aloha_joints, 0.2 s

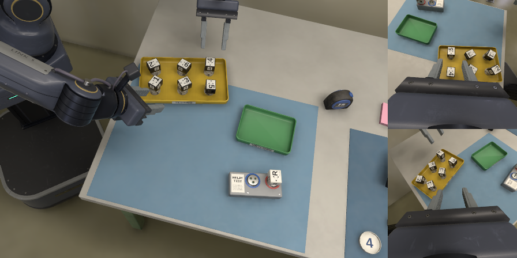R joints -55 73 -20 55 -126 -53 96, 416 374 170, -16 68 -71, 97 23 0, 48. L joints 80 29 6 79 37 71 56, 305 613 133, 60 -36 -71, -50 -87 1, 48. Torso joints 514. Camera 808 243 865, -36 24 -90, 46 89 6
[1.402, 0.512, 0.102, 1.381, 0.644, 1.242, 0.971, 0.43, -0.967, 1.280, -0.340, 0.952, -2.192, -0.929, 1.670, 0.44, 0.514]

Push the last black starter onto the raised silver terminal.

done
